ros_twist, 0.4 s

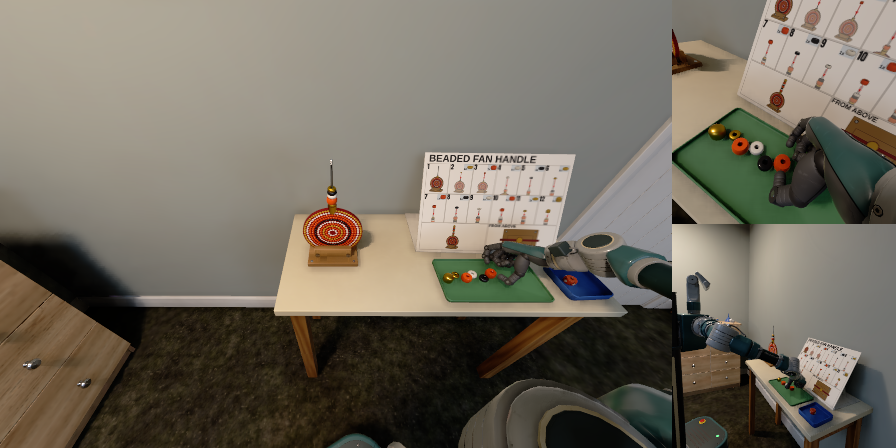R 293 -601 22, 10 41 -91, 97 -24 -1, 24, tips 16 20 107, 17 74 108, 6 44 74, -10 40 66, -21 39 59. Base. Head -25 42. Camera 126 -42 555, 67 -31 -67, -42 -91 0

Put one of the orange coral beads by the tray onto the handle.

twist: {linear: {x: -0.002, y: 0.001, z: -0.017}, angular: {x: 0.00, y: 0.00, z: 0.00}}
gripper: {position: 0.024}
thumb: {thumb_x: 0.000, thumb_y: 0.000, thumb_z: 0.000}
index: {index_x: 0.000, index_y: 0.000, index_z: 0.000}
middle: {middle_x: 0.000, middle_y: 0.000, middle_z: 0.000}
ring: {ring_x: 0.000, ring_y: 0.000, ring_z: 0.000}
little: {little_x: 0.000, little_y: 0.000, little_z: 0.000}
cmd_vel: {linear: {x: 0.000, y: 0.000}, angular: {z: 0.000}}
head: {pan: 0.00, tilt: 0.00}
